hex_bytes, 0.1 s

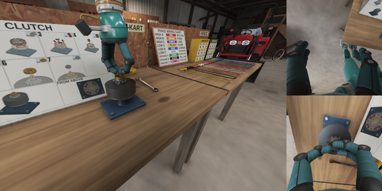R -77 91 297, 1 100 0, -76 1 65, 5, tips 0 -14 129, 12 4 129, -12 13 130. L -489 -215 -111, 0 100 1, 70 0 72, 126, tips 0 75 145, 12 -74 147, -12 -74 147. Base. Head -46 30. Camera 211, 0 50 87, 100 0 0

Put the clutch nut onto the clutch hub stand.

7FB8078027F97FCA96FFF80080080080080A80D800800800800800800800800800000800800800800800800800800800800800800800800
